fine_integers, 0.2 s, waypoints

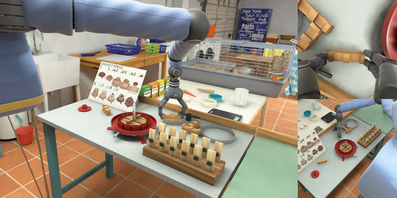R 863 -197 862, -1 0 -100, -72 70 0, 96, tips 0 -63 177, 15 56 178, -15 56 178. Base. Camera -134 -973 1415, 67 65 -34, 71 -71 4
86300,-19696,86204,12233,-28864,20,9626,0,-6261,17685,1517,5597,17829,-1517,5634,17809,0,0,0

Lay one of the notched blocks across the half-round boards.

82441,-18806,90062,14703,-27688,8,8164,0,-5661,17685,1517,5197,17829,-1517,5034,17809,-2,-1,-3
